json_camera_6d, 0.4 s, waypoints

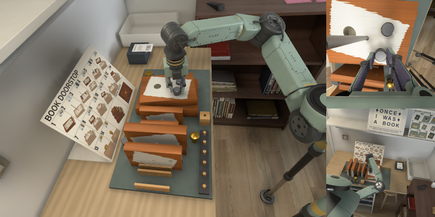R 56 -86 821, 9 56 82, 99 -10 -4, 30. Base. Camera 1570, -10 -65 -76
{"arm": {"position": [0.056, -0.086, 0.821], "rotation": [-0.062, -0.823, 0.565, 0.994, -0.101, -0.038], "gripper": 0.030}, "base": [0.000, 0.000, 0.000]}

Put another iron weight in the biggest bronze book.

{"arm": {"position": [0.058, -0.078, 0.830], "rotation": [-0.062, -0.822, 0.566, 0.994, -0.101, -0.038], "gripper": 0.041}, "base": [0.000, 0.000, 0.000]}
